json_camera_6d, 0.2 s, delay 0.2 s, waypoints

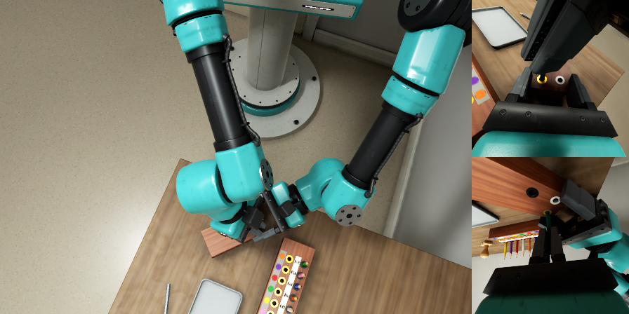R 36 140 784, 45 48 75, 43 -86 29, 6. L 38 142 839, -85 48 20, -42 -86 29, 60. Camera 877, 0 -32 -95
{"right": {"position": [0.036, 0.140, 0.784], "rotation": [-0.783, -0.186, 0.593, 0.427, -0.855, 0.294], "gripper": 0.006}, "left": {"position": [0.038, 0.142, 0.839], "rotation": [-0.315, -0.163, -0.935, -0.417, -0.861, 0.290], "gripper": 0.060}}

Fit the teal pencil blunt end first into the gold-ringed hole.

{"right": {"position": [0.036, 0.147, 0.803], "rotation": [-0.782, -0.187, 0.594, 0.428, -0.854, 0.295], "gripper": 0.004}, "left": {"position": [0.037, 0.143, 0.839], "rotation": [-0.316, -0.165, -0.934, -0.412, -0.863, 0.292], "gripper": 0.050}}
